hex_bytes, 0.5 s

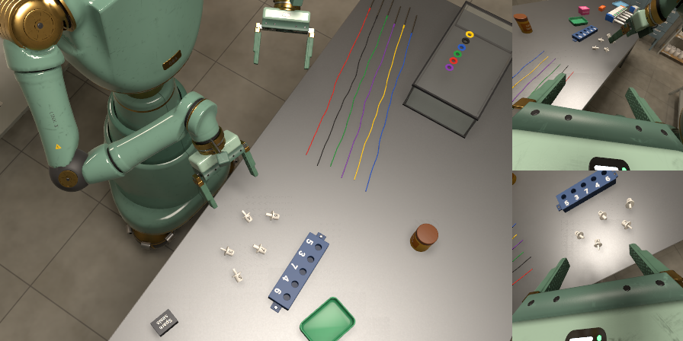R -9 1266 545, 37 83 -42, -75 0 -66, 110. L 102 1208 848, -9 48 -87, -99 1 10, 110. Camera 1376, 3 91 42, 100 -3 0

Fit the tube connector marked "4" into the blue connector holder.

6DE7FC9A08008008000006488108F2800800800000
